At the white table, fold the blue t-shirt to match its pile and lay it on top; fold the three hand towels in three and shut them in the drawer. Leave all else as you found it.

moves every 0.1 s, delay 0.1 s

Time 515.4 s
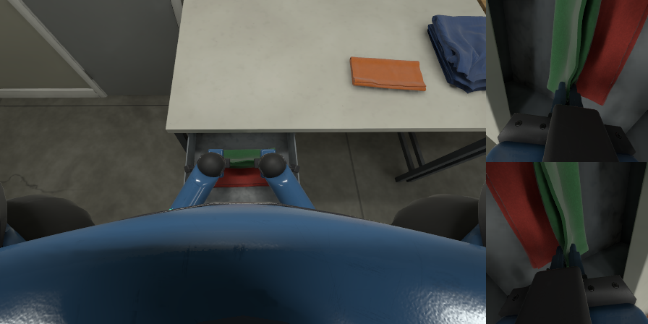C569 R525695328500591541499459591012e568645236 L481695328499592540501540408009e440645235 E500569

R500512483 L500512482
R500511484 L500511484
R500509485501500500500 L500509486
R500506489 L500507489500500500500
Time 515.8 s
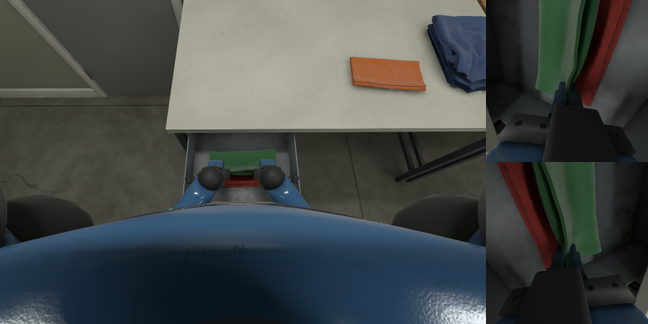C569 R525700321500591541499459591012e573644233 L481700321500591541501541409009e435643231 E500569

R500504492 L500504493
R500502496 L500502496
R500501499
hold
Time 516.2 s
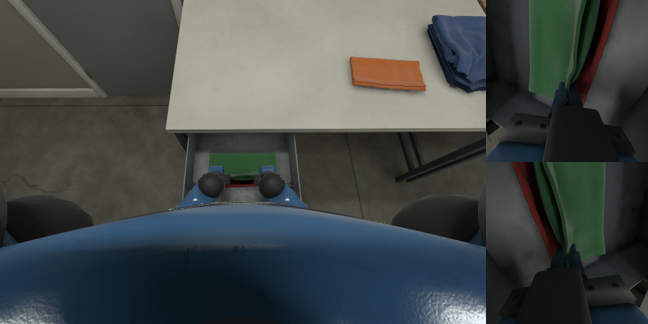C569 R525702318500591542499458591012e575643231 L481702318500591541501541409009e433643230 E500569

hold
R500500498498500500515 L500500498499499501514
R500500496496500500522 L500501496497499501525
R500500495494500501500 L499501495494500500500
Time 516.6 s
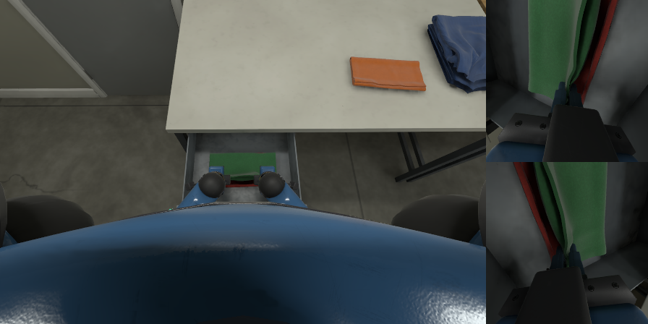C569 R525702318500592539499461592012e574643232 L481702317499592540501540408009e434643230 E500569

R499500494491500501534 L499501493491500500537
R499500493490500500500 L500500493491500501500
R500501493491500500529 L501500493491500500533
R501501493492500500500 L500500493491500500500
